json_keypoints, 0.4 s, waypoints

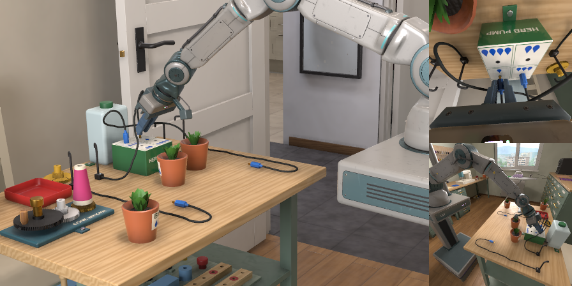R 834 128 100, 63 6 -78, -11 99 -1, 13. Base. Camera -555 1350 589, 65 -70 -28, -74 -67 -3
{"arm": {"points": [758.9, 120.6, 192.9, 836.0, 111.3, 99.9, 832.4, 144.5, 99.6]}, "base": [0.0, 0.0, 0.000]}

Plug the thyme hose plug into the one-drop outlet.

{"arm": {"points": [760.4, 121.0, 174.3, 834.9, 117.8, 79.7, 832.9, 138.1, 79.6]}}
